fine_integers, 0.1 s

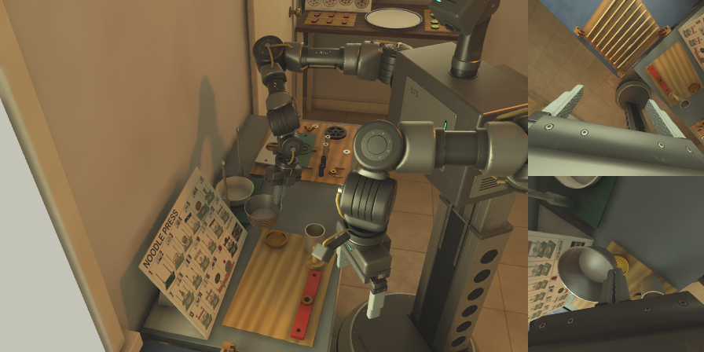R 452 -239 146, 22 5 -97, -95 -21 -23, 2. L 517 391 471, 0 0 -100, 0 -100 0, 110. Base. Camera 831 888 1168, -22 -76 -61, -95 31 -4
45185,-23901,14599,-23040,18430,-2100,158,51708,39123,47132,31409,-1,-13,11000,0,0,0

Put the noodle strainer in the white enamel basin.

44832,-29617,16237,-22248,19460,-2225,0,51692,39110,47146,31414,0,-6,11000,1,0,-6
